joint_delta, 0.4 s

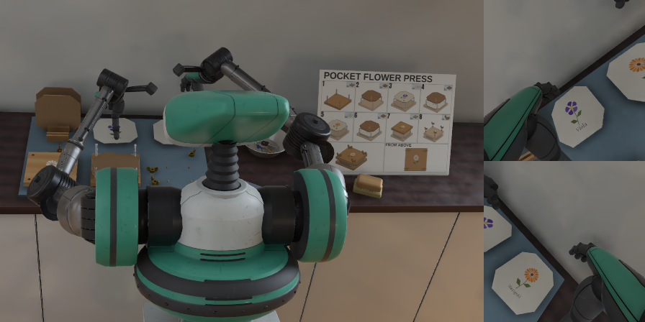R joints 104 12 -74 55 62 -68 28, 740 -20 121, -1 0 -100, 97 25 -1, 96, tips 15 -28 114, 21 121 115, 4 122 115, -13 123 112, -29 119 90. L joints 72 27 -35 82 31 -85 27, 703 201 75, 0 2 -100, -100 -3 0, 96, tips 17 25 116, 21 -119 116, 4 -120 117, -12 -120 114, -28 -114 95. Torso joints 127. Base. Camera -917 218 1184, 78 -19 -60, -15 -98 12

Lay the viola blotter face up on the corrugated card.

R500500500501500500501500t500499500i500500500m500500500r500500499l500500500 L538442483368461556510500t499503498i500497498m500498499r500497498l499496497 B500500500
